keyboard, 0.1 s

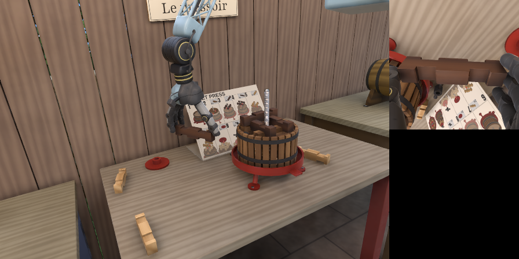R -33 304 862, 7 98 16, -82 -3 57, 152, tips 0 -94 175, 30 77 179, 0 86 177, -30 78 180. Camera 525, -3 34 94, 100 9 0

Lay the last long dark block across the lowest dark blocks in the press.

> d17 r11 s12 q5 x10 middle 0 1 -1 ring 0 1 0
